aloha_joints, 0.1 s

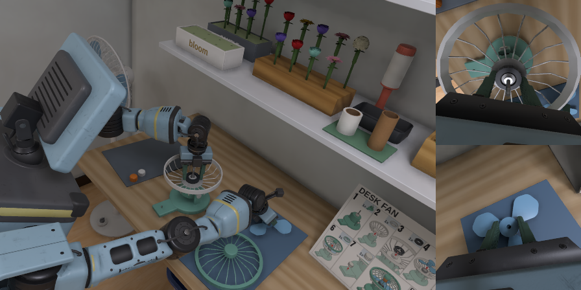R joints 105 6 -61 23 -133 51 20, 830 -213 36, 62 -1 -78, -2 -100 0, 38. L joints 120 1 -84 47 -92 96 111, 635 30 122, -2 -1 -100, 91 -41 -1, 51. Torso joints 381. Base. Camera 55 -749 967, 53 62 -58, 81 -57 14
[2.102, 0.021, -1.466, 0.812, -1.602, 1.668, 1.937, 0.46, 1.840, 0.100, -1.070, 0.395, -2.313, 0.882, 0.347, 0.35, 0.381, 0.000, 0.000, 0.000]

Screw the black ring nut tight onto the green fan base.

[2.101, 0.035, -1.470, 0.842, -1.604, 1.655, 1.431, 0.37, 1.838, 0.104, -1.071, 0.403, -2.314, 0.884, 0.351, 0.00, 0.380, 0.000, 0.000, 0.000]
